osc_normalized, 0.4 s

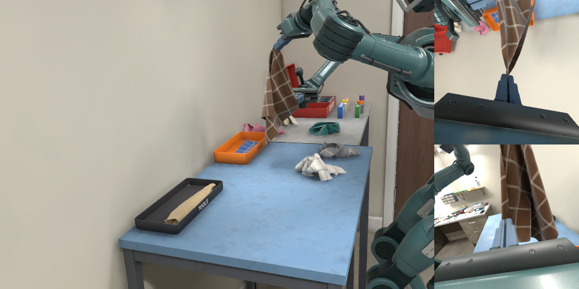R 456 -3 226, 2 100 -3, 100 -2 -1, 2. L 491 69 419, 73 -42 -54, 50 87 -1, 2. Base. Camera 124 1398 499, 40 -87 -28, -92 -40 -7

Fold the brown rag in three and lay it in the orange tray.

[0.017, 0.105, -0.045, 0.024, 0.011, 0.053, 1.00, 0.027, -0.019, -0.021, -0.208, -0.275, -0.299, 1.00, 0.000, 0.000, 0.000]
